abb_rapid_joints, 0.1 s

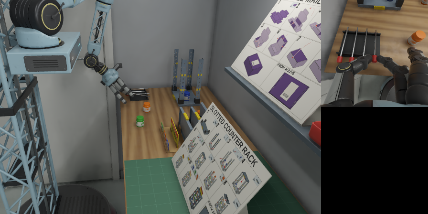R joints -58 67 14 124 61 -60 94, 385 420 858, 69 1 -72, 2 -100 0, 10, tips 0 -18 175, 30 98 175, 0 15 177, -30 97 175. Torso joints 714. Base. Camera 349 -1068 1509, 15 88 -45, 99 -15 3
MoveAbsJ [-57.9,67.4,13.9,124.1,60.7,-60.2,94.2], vmax, fine, tool0;
g_MoveTo 9.8;
Set_thumb [0.0,-18.0,175.0];
Set_index [30.3,97.7,175.4];
Set_middle [0.0,15.0,177.4];
Set_ring [-30.3,97.3,175.2];
Set_torso [714.4];
Set_base [0.0,0.0,0.0];

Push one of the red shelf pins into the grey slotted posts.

MoveAbsJ [-57.9,65.2,13.5,125.6,62.5,-60.3,92.0], vmax, fine, tool0;
g_MoveTo 0.0;
Set_thumb [0.0,-9.3,171.5];
Set_index [30.3,96.5,176.0];
Set_middle [0.0,2.1,171.5];
Set_ring [-30.3,95.3,175.9];
Set_base [0.2,0.0,0.0];
